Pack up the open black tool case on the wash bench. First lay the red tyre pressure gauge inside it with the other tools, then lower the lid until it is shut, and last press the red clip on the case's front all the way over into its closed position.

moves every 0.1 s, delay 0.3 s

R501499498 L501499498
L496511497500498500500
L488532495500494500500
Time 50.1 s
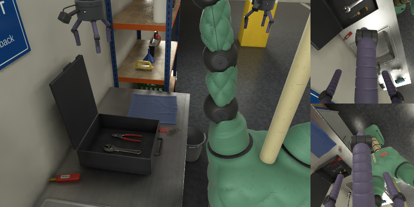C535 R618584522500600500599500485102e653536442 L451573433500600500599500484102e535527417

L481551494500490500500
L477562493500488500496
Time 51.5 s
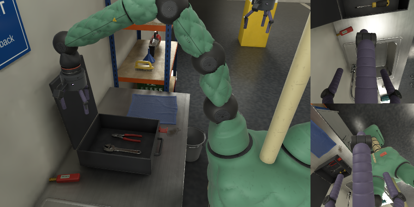C535 R618585522500600500599500485102e653536442 L428632428501600500598500522096e510538420

L475565494500488500500
L475564495500488501500
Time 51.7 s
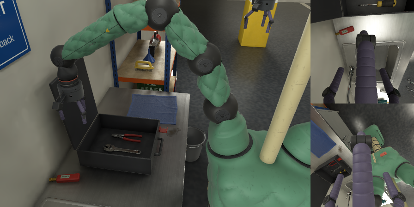C535 R618585522500600500599500485102e653536442 L424643427501600500596499529092e504542421

L476565495500488501500
L476564495500488501500
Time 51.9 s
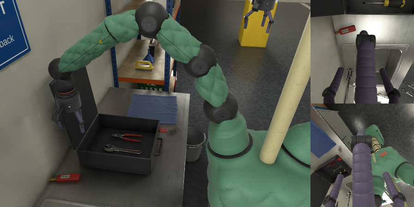C535 R618585522500600500599500485102e653536442 L420654427501600500594499535092e497548421

L476563496500488501500
L476562496500488501500
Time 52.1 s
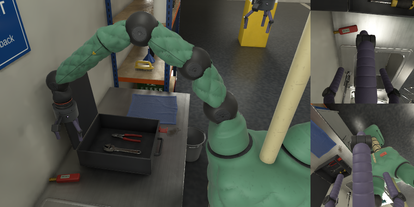C535 R618585522500600500599500485102e653536442 L415664426501600500591499541092e490554421

L476561497500489501500
L477559498501491501500
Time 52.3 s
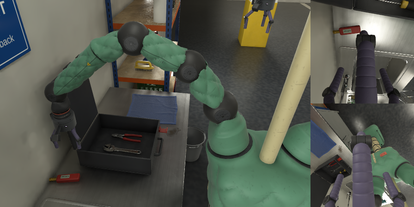C535 R618585522500600500599500485102e653535442 L411675425501600500588499547092e484561421

L477557499
L478556500
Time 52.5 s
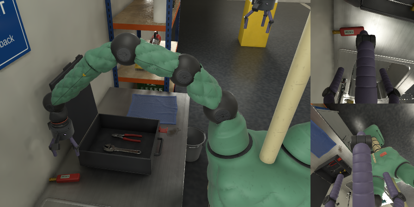C535 R618585522500600500599500485102e653535442 L406688425501600500584499554092e476574421

L483544500500499501500
L490526500
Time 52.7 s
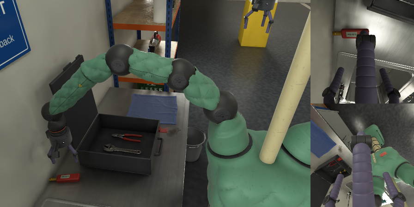C535 R618585522500600500599500485102e653535442 L404696425501600500582499557092e473578421

hold
hold
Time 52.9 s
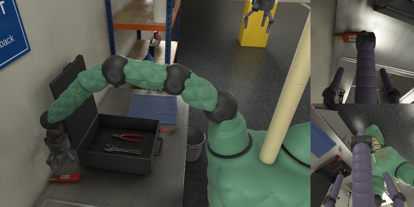C535 R618585522500600500599500485102e653535442 L400705425501600500581499558092e469587421

L501498499
hold
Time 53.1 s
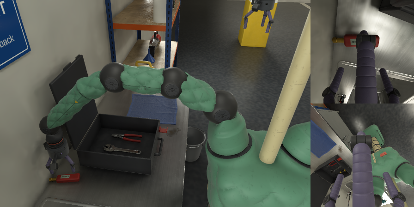C535 R617585522500600500599500485102e653536442 L398710425501600500581499559092e467594421

hold
hold
